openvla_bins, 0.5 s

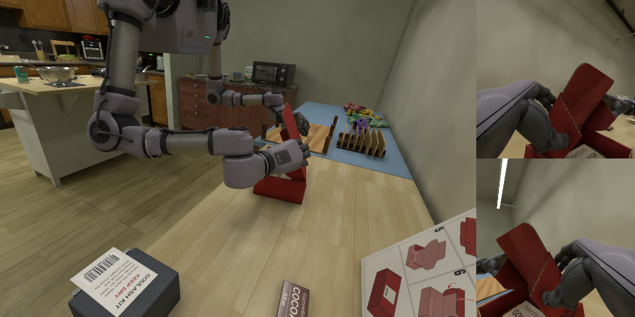R 147 -15 642, 30 8 95, 88 -42 -24, 48, tips 14 16 125, 23 79 125, 5 78 125, -14 78 122, -35 78 110. L 213 -106 842, -22 78 -59, -75 25 61, 48, tips 15 -15 124, 23 -79 125, 5 -78 125, -14 -78 121, -35 -79 109. Base. Camera 1241, 7 -90 -44

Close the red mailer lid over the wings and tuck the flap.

123 131 131 126 132 120 122 129 128 128 128 126 128 128 128 128 128 128 128 128 128 128 123 130 131 125 131 120 123 128 128 128 128 130 128 128 128 128 128 128 128 128 128 128 128 128 128
